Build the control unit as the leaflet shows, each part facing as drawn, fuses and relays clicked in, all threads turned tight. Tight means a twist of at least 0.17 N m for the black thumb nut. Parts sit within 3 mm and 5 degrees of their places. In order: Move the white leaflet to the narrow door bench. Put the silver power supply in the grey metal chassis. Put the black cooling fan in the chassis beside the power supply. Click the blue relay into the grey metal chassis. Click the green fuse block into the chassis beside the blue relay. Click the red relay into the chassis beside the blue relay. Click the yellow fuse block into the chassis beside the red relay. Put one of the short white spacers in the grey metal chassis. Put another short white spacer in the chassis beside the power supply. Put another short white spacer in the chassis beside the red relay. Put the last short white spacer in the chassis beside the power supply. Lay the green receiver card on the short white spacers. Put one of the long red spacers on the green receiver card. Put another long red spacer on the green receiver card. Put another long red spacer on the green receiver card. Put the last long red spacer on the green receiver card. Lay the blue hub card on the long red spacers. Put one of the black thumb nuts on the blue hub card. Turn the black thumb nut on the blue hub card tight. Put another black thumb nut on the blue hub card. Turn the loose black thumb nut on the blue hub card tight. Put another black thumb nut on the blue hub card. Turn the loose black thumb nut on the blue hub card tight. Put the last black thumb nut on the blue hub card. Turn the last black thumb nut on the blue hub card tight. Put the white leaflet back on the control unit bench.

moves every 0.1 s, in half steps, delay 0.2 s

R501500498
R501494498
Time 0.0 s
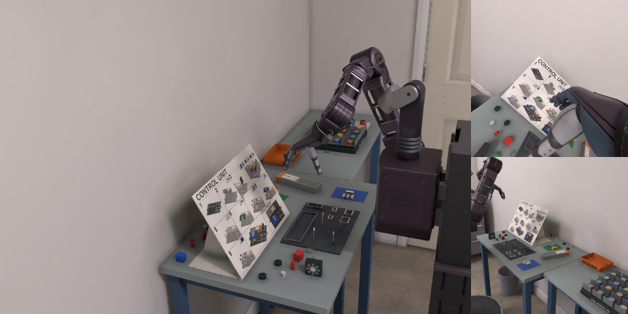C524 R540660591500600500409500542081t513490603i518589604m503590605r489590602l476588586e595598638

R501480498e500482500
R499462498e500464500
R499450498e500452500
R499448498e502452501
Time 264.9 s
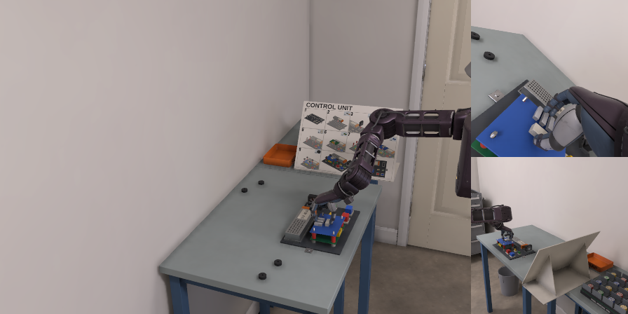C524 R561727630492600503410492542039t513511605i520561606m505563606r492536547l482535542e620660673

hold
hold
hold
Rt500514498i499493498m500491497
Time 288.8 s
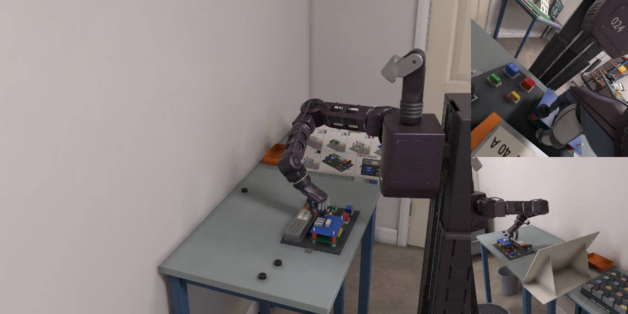C524 R559727641500600500590500457018t513519604i512562606m505537562r492534555l482533550e564658702

R541498495i500501500
R531498508i500502500
R521500520
R524500527e524490527
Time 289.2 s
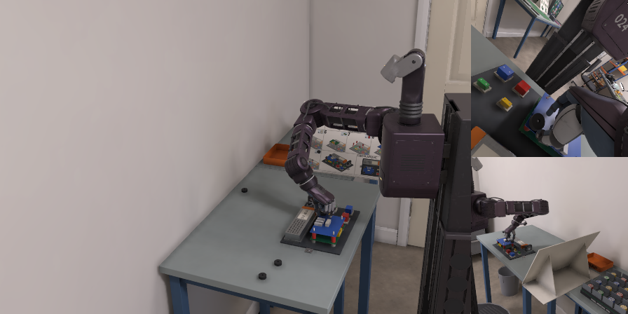C524 R565727639500600500590500457018t512517604i512559605m505537562r492534555l482533550e564658702

R525500530t506505500
R507500527t508509500
R483500522t507512500
R464498511t502506500
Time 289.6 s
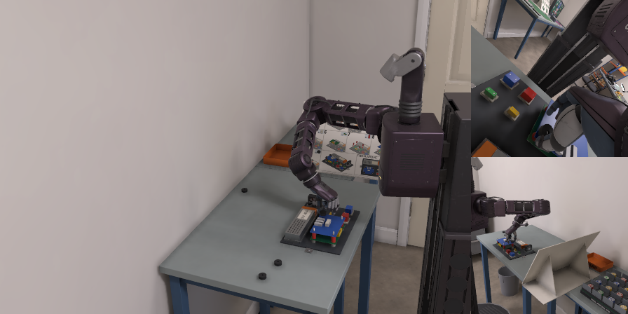C524 R568727644500600500590500457023t511512605i512560605m505537562r492534555l482533550e568657706

R460500502t499500500
R470500488
R480500476t498498500
R476500466
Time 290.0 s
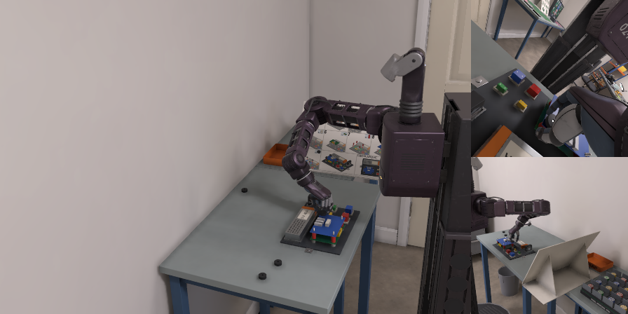C524 R562727646501600500590500457016t514520604i513562605m505537562r492534555l482533550e568657706

R475500464i499493500
R494500469i500491499
R519500476i501491499e494498492
R525500486i500498500e497492497
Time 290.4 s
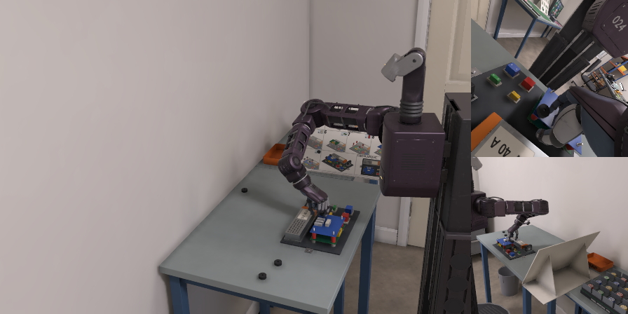C524 R559727641500600501590500457018t513519604i512563606m505537562r492534555l482533550e564658702

Ri500501500e500498500
R503498497i500502500
hold
R501500498
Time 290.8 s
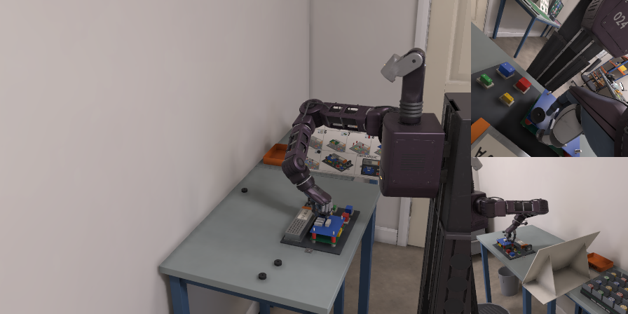C524 R562727638500600500590500457016t513519605i513559605m505537562r492534555l482533550e563658701

hold
hold
R501502498
hold
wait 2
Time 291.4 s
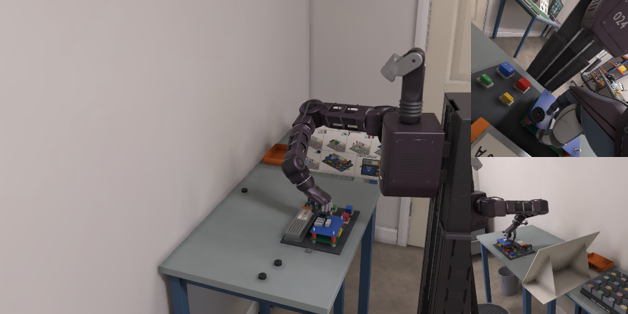C524 R562728638500600500590500457017t513519605i513560605m505537562r492534555l482533550e563658701

R518500497
R531500500
R530500510
R523500521
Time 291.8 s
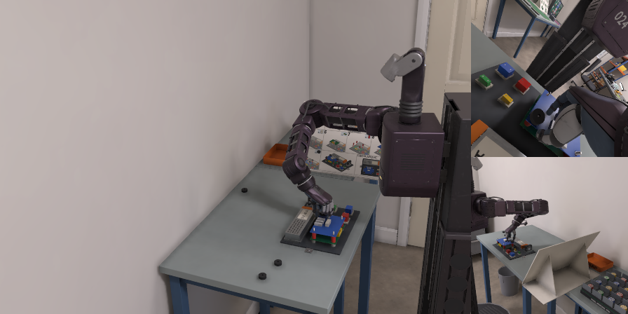C524 R564728638500600500590500457017t513519605i513560605m505537562r492534555l482533550e563658701

R524500527t503502500e522494525
R523500531t507504500e524494525
R507500529t510509500e518492519
R483500522t509512499
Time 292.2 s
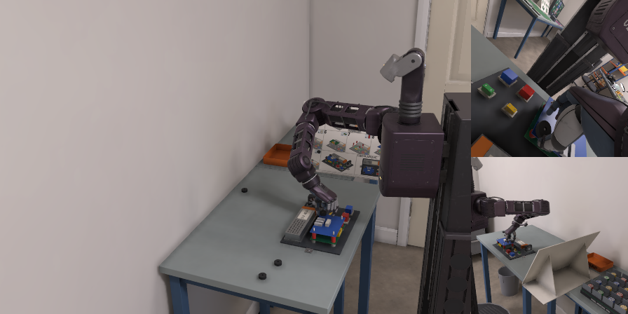C524 R567728642499600500590501457025t506510604i513560605m505537562r492534555l482533550e567658705

R464498511t503506499
R461498500t499500500
R470500488t497498500
R480500476
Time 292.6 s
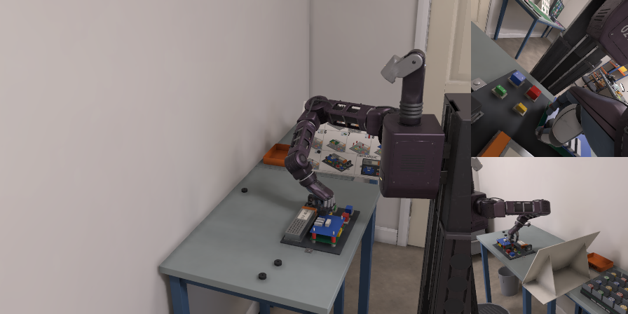C524 R564728647500600500590500457015t515521604i513560605m505537562r492534555l482533550e569657707

R478500467
R475500464i499493500
R494500469i499491499
R521500477i500491499
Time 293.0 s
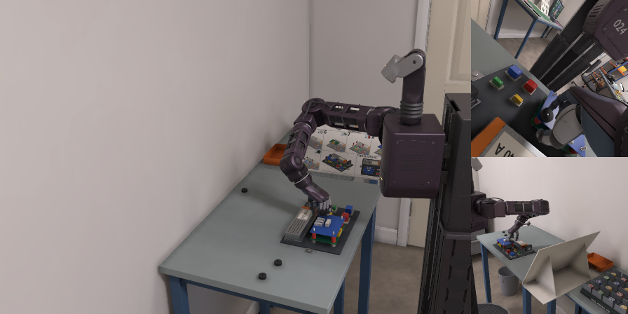C524 R560728642500600500590500457020t513519604i513566606m505537562r492534555l482533550e565658703

R539500486i500498500e503498503
R541500495i500501500e506492508
R531500507i500502500
R522500518
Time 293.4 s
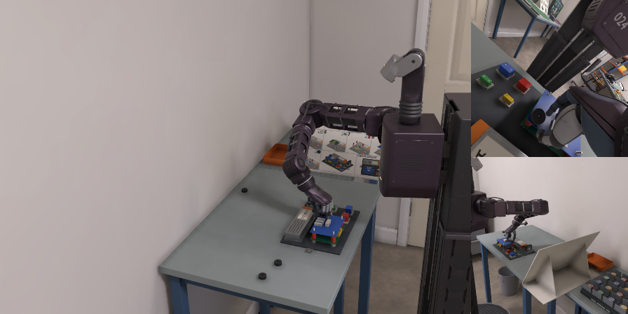C524 R563728639500600500590500457016t513519604i513558605m505537562r492534555l482533550e563658701

R523500529
R525500532t506504500
R509498529t509508500
R485498523t508512500
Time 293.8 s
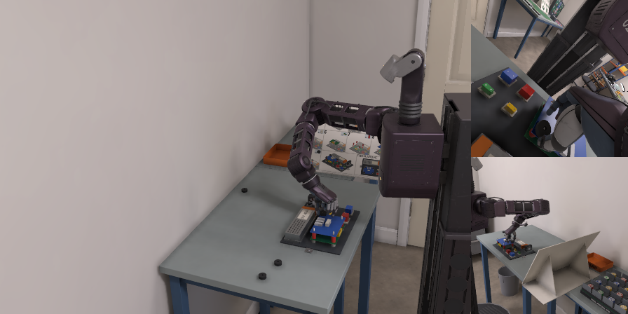C524 R567728642499600500590501457025t506511604i513560605m505537562r492534555l482533550e566657705

R464500511t503507500
R460500502t499501500
R470500488t498498500
R480500476
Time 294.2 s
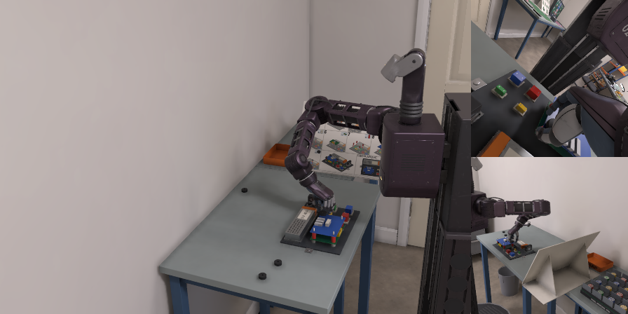C524 R564728646500600500590500457014t515521604i513560605m505537562r492534555l482533550e569657707

R476500466e474496472
R475500464i499493499
R494500469i499491499
R521500477i500491499
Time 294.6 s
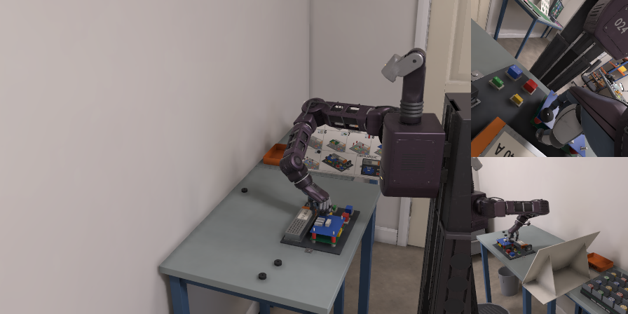C524 R560728642500600500590500457020t513519604i513567606m505537562r492534555l482533550e565658703

R539498486i500497500
R541498495i500501500
R531498507
R521500520i500502500
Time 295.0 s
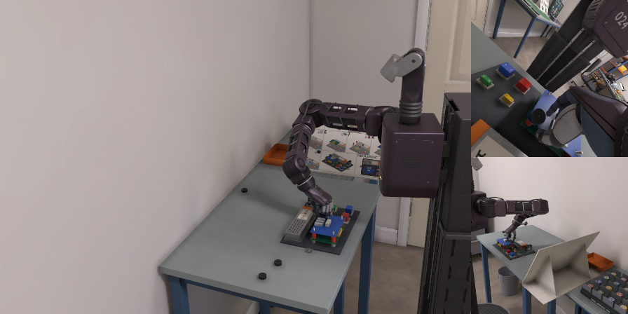C524 R564728638500600500590500457016t513519604i512558605m505537562r492534555l482533550e563657701

R523500529
R525500532t506505500
R507500529t508509500
R483500522t507511500e508496508
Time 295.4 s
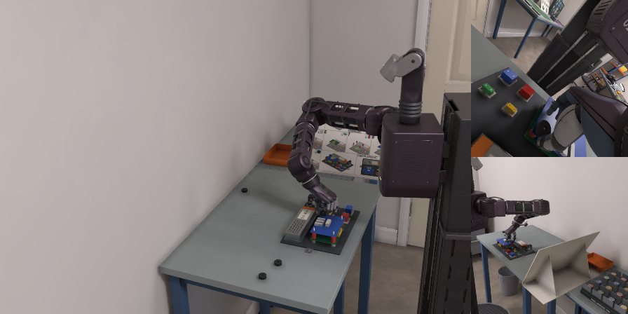C524 R567728642499600500590501457025t507511604i513560605m505537562r492534555l482533550e567657705

R466500511t502506500e497496497
R462500502t499500500e489496489
R471500486t498498500e484500483
R478498475e481500480
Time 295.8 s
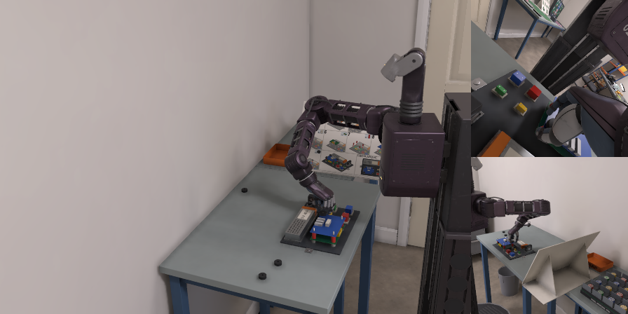C524 R564728647500600500590500457015t514521605i513560605m505537562r492534555l482533550e569657707

R476500466e478504475
R477500465i499493500e476502473
R494500469i500491500
R521500477i501491500
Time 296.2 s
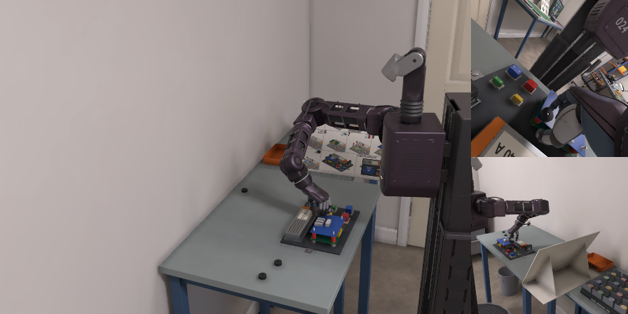C524 R560728642500600500590500457020t513519605i512567605m505537562r492534555l482533550e565657703

R537500485
R541500495i500499500
R533500509
R523500521i499502500
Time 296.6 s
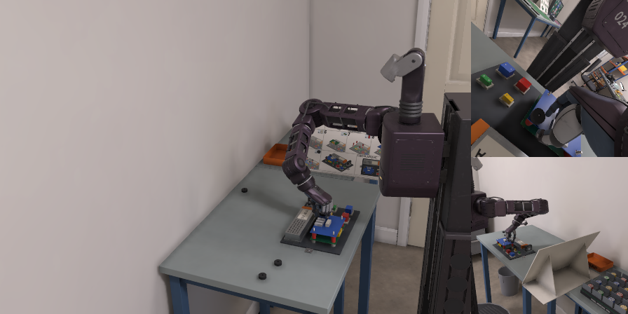C524 R563728638500600500590500457015t513519605i513556605m505537562r492534555l482533550e563657701

R523500529i499502500
R525500532t507504500i500503500
R507500529t509508500i500503500
R483500522t508511499e508496508
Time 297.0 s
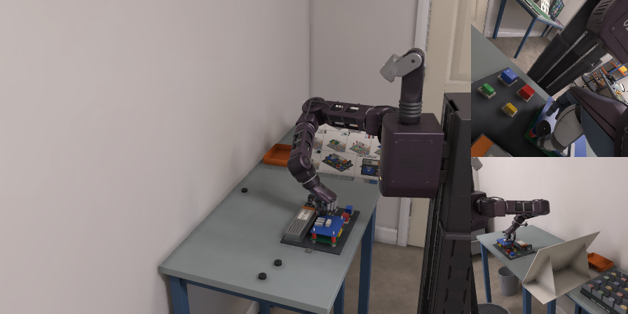C524 R567728642499600500590501457024t507511605i512558605m505537562r492534555l482533550e566657705

R466500511t503506499e495496495
R463500500t499501500e489498489
R471500486t497498500e484502483
R478498475e481500480
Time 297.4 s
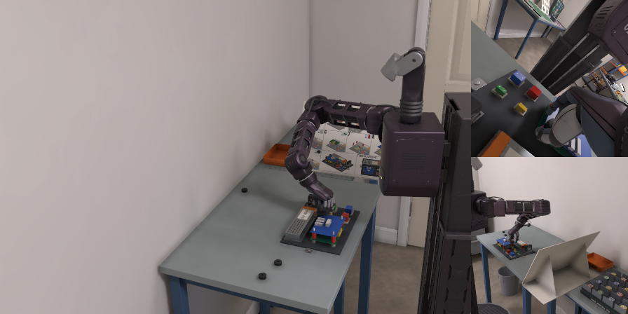C524 R564728647500600500590500457015t515521604i513560605m505537562r492534555l482533550e569657707

R477500469e478502475
R477500465i499493499e475502470
R494500469i500490499
R519500476i500491499
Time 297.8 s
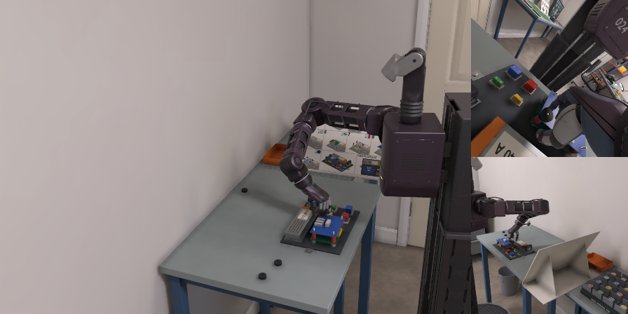C524 R560728642500600500590500457021t513519604i513567606m505537562r492534555l482533550e565657703

R537500485i500498500
R541500495i500502500
R533500509
R523500521
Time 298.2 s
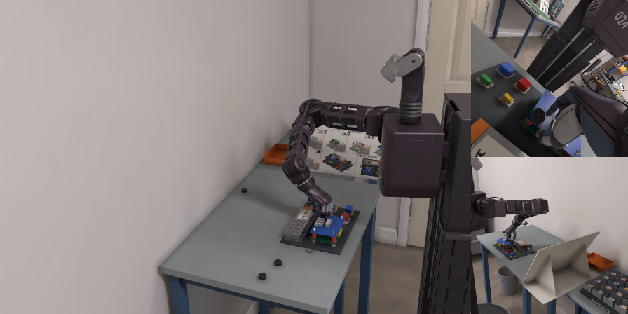C524 R563728638500600500590500457016t512518604i513558605m505537562r492534555l482533550e563657701

R523500529i500502501
R525500532t507505501
R509500529t509508501e518490519
R485500523t509512500
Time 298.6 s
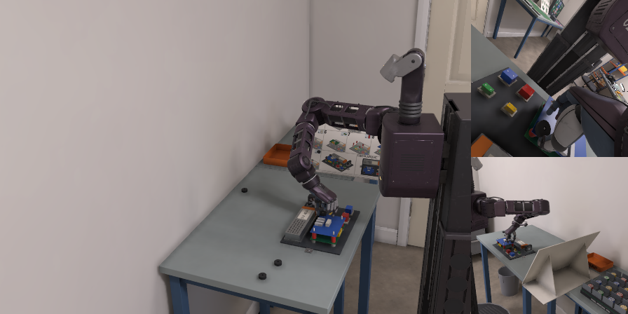C524 R567728642500600500590500457025t506511604i513560605m505537562r492534555l482533550e566657705

R464500511t504507499
R461500500t499501499i500499499
R468500487t497498500
R480500476
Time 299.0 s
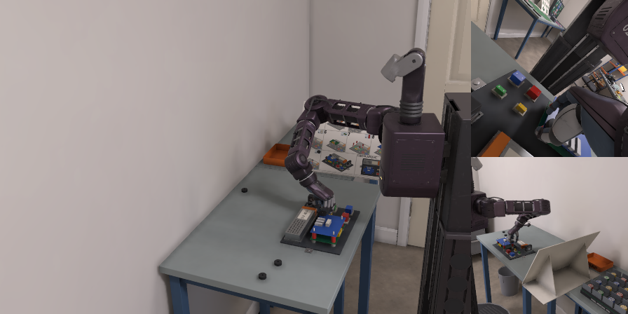C524 R564728646500600500590500457015t516521604i513561606m505537562r492534555l482533550e568656707

R478500467i499496499
R477500465i499492499
R494500469i499490500
R517500476i500491500
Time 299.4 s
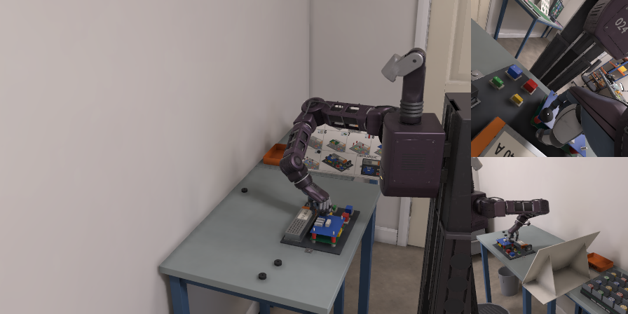C524 R560728642500600500590500457020t513519605i513566605m505537562r492534555l482533550e565657703

R523500485i500497500
Ri500501500
hold
Ri500503500
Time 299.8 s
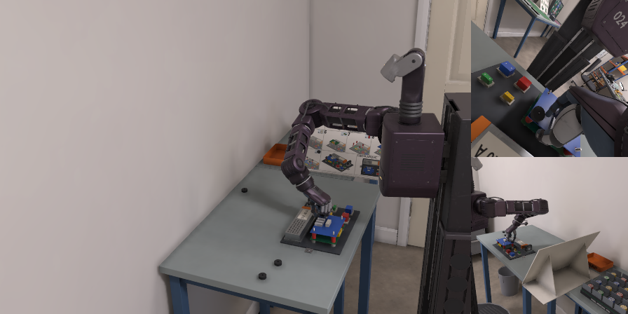C524 R562728638500600500590500457015t513519605i513556605m505537562r492534555l482533550e563658700

Ri500503500
R511500499i500504501
R523500498i499503501e505496505
R530500504i499503501e509496511
R527502516i499503500e516494519
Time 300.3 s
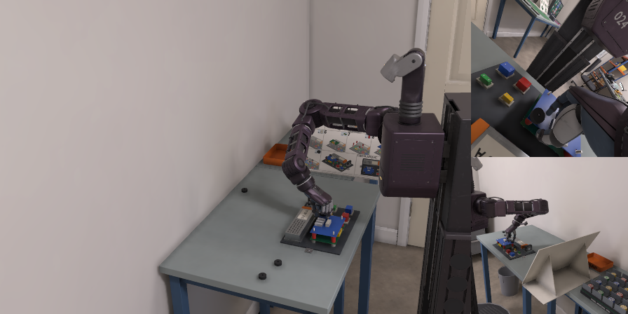C524 R563728638500600500590500457016t513519605i513559605m505537562r492534555l482533550e563658701

R524502525
R527502530i500502500
R517502529t508506500
R495502528t509511500
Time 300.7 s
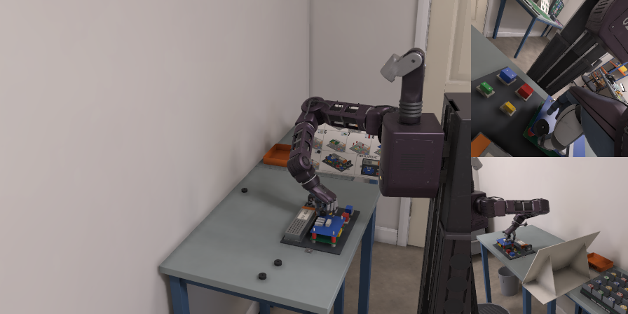C524 R567728641499600500590501457025t506512605i512561605m505537562r492534555l482533550e566656704

R474502518t507511499i501500500
R461500508t501504500i501499500
R464498494t498499500i500498500
R474498481
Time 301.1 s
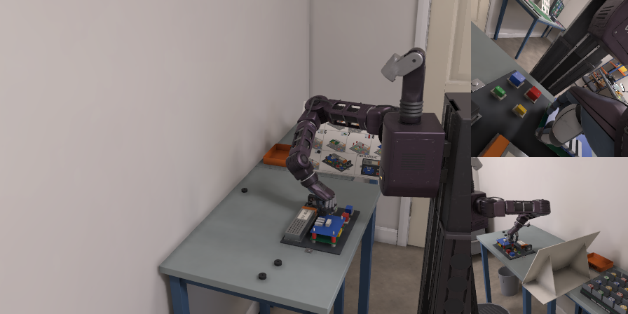C524 R565728646500600500590500457016t515521604i513562606m505537562r492534555l482533550e569657707

R478498467e476496475
R472500457i496494499
R477500454i494494498
R497500451i491492498
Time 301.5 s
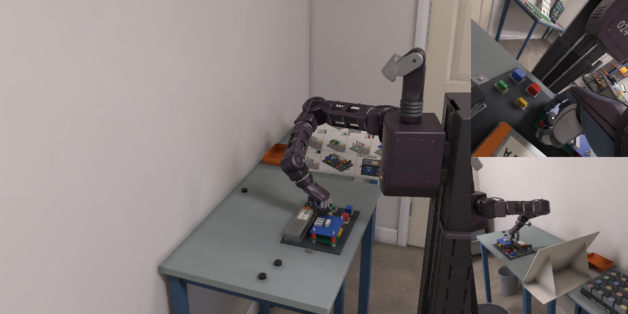C524 R562728645501600501591499458019t513519605i519565606m505537562r492534555l482533550e566657704

R517500453i487490498
R530498460i483491498
R530498475i481492498
R523498492i479492497
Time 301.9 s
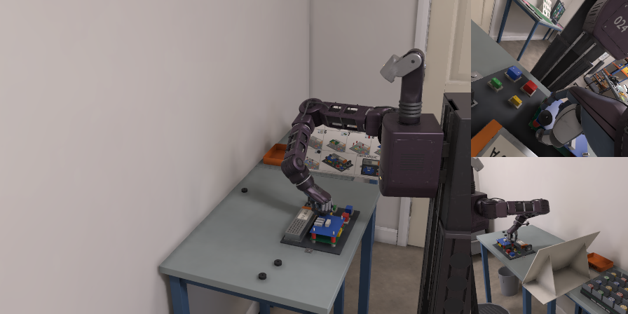C524 R563728642501600502592500460017t513519605i528561606m505537562r492534555l482533550e563657700

R522498504
R524496511i483497497e529496531
R513496512t503507499i487499498e526492528
R487496511t503509499i492502499e518494519
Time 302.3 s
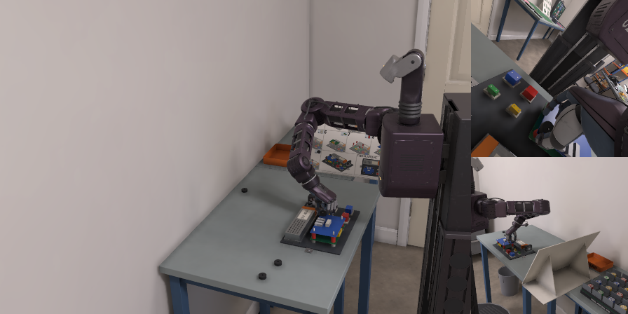C524 R568729644500600502591501459020t511513605i516554605m505537562r492534555l482533550e565657703

R471500515t501508499i498505501e509500511
R461500512i500505501e497498497
R468500497t499499500
R476500481
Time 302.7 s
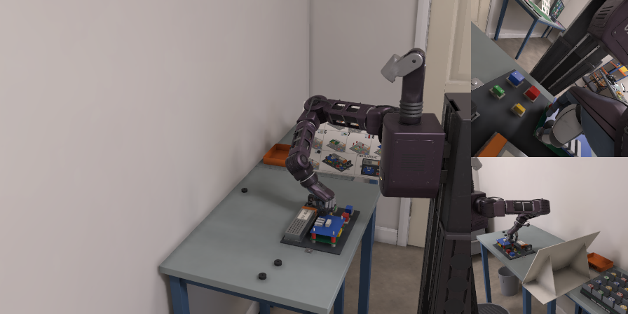C524 R565728646500600500590500457013t514521604i512557605m505537562r492534555l482533550e568656706

R477500469t499497500i500499500
R473500463
R483500464i499492499
R506500471i499490499
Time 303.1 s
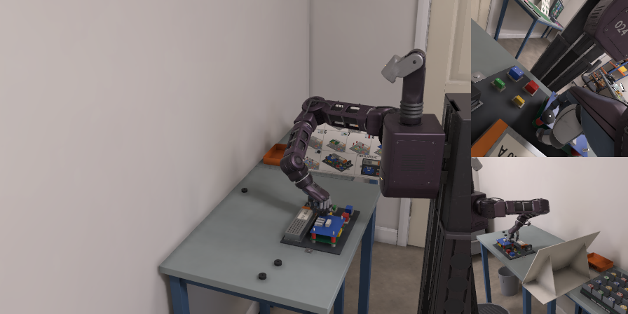C524 R561728643501600500591500457020t513519604i513567606m505537562r492534555l482533550e565656703

R531500479
R542500491i500499500
R537500502i500501500
R527500516i500502500
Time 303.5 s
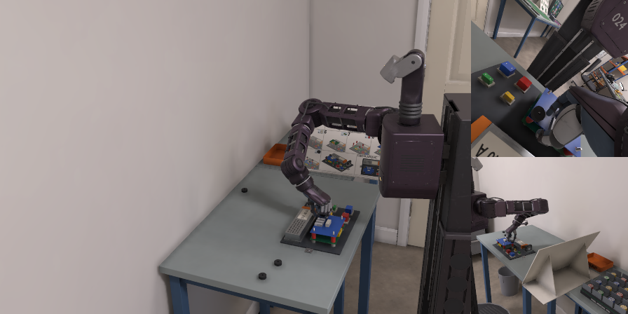C524 R562728638500600500590500457016t513518604i513558605m505537562r492534555l482533550e563657700

R522500525i500502501e520490524
R525500530t504504501
R517500529t509505501
R496502530t513509501
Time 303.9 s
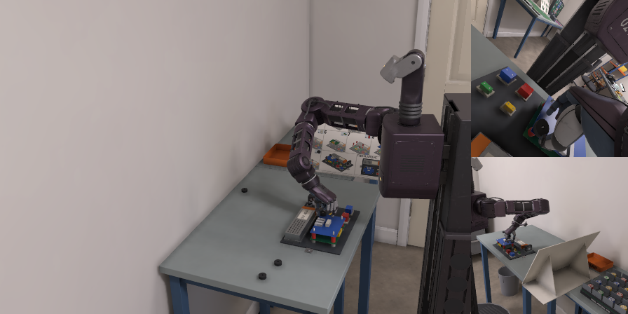C524 R567728641499600500590501457022t504514604i513560605m505537562r492534555l482533550e565656704

R481502516t515512500
R475502485t505505499
R481500470500476500500t499500500e464502459
R487500474499434502500t497498500e442478432
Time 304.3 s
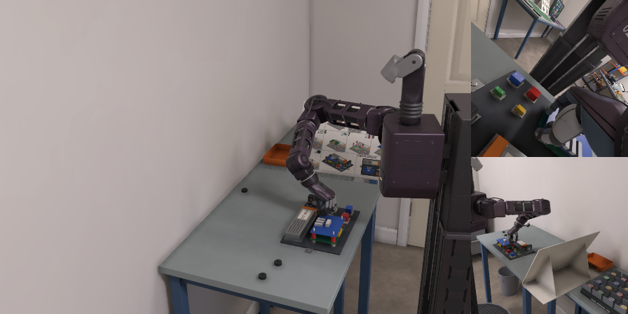C524 R566728646500600500590500457016t516520605i513560606m505537562r492534555l482533550e568656707

R489500480499400502500t497498500i497500499e427446397
R494500484499386502500e430428383
R498500493500408500500e454440404
R501498498500450500500i497495499
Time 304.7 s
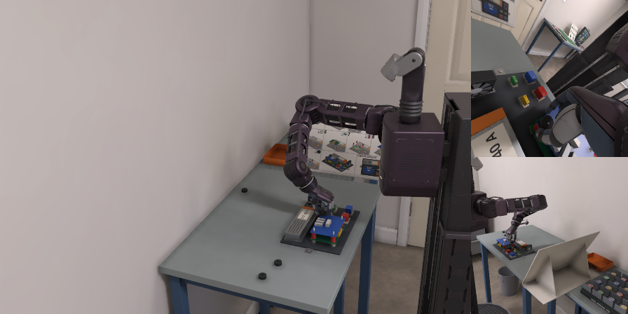C524 R564728643500600501600500504018t513519604i515563606m505537562r492534555l482533550e558652694

hold
Ri499496499
R501500498500500500500
Rt499504500i500498500
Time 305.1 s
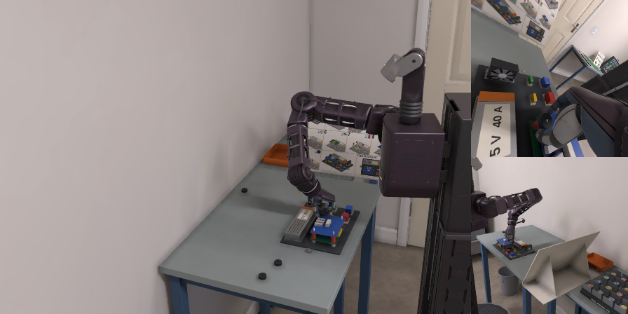C524 R564728642500600500594500535017t513519604i512561605m505537562r492534555l482533550e552644682

Rt500504500i501501500
R501500498t500504500
Rt500505499i501495500
Rt501519494i502481495m500500498r500501498l501500498
Rt503530487i505469488m500500497r500500497
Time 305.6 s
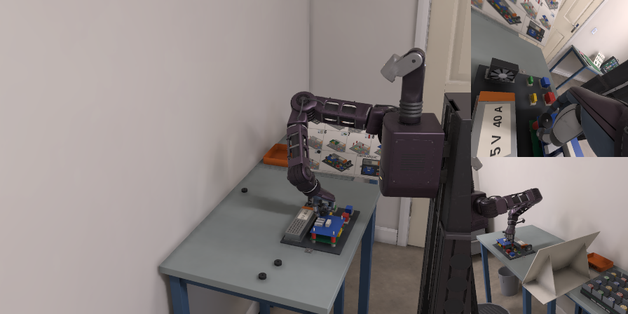C524 R564728642500600500594500535014t513521604i513560605m505537562r492534555l482533550e552644682

R501500498500504500500t503533485i505469485
R501500498500524500500t505533484i506468484m500500497r500500498l501500498
R501500498500546500500r500500498e513500528
R501500498499558502500m500500497r500500498l500500498
